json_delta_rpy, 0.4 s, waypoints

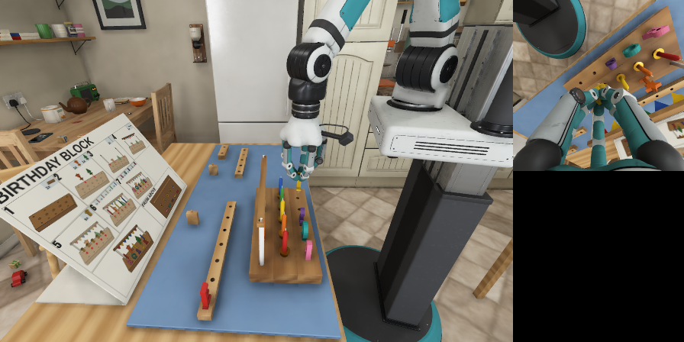R 353 303 160, 0 0 -100, 98 22 0, 7, tips 0 -10 148, 9 -3 147, 7 10 147, -7 11 147, -9 -3 147. Base. Camera 311 825 473, 25 -83 -51, -96 -27 -2

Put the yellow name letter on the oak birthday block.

{"arm": {"position": {"x": -7.3, "y": -8.4, "z": -55.1}, "rotation": {"roll": -0.1, "pitch": 0.1, "yaw": 0.0}, "grip": 0.00, "thumb": {"thumb_x": 0.0, "thumb_y": 5.1, "thumb_z": -2.5}, "index": {"index_x": -5.3, "index_y": 2.8, "index_z": -3.0}, "middle": {"middle_x": -4.9, "middle_y": -7.6, "middle_z": -4.8}, "ring": {"ring_x": 3.8, "ring_y": -5.8, "ring_z": -3.6}, "little": {"little_x": 7.7, "little_y": 3.0, "little_z": -4.4}}}
